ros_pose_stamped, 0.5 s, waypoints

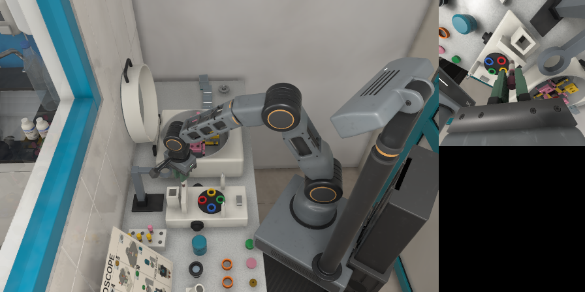R 477 177 237, 0 0 -100, 100 -5 0, 15. Base. Camera -54 728 1228, 38 -55 -75, -83 -56 0
pose: {position: {x: 0.4768, y: 0.1774, z: 0.2373}, orientation: {x: -0.725, y: -0.688, z: -0.002, w: 0.001}}
gripper: {position: 0.0153}
base: {forward: 0.0000, left: 0.0000, turn_left: 0.000}

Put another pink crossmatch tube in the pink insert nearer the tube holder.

pose: {position: {x: 0.5250, y: 0.0477, z: 0.2340}, orientation: {x: -0.884, y: -0.467, z: 0.000, w: -0.001}}
gripper: {position: 0.0119}
base: {forward: -0.0001, left: 0.0000, turn_left: 0.000}
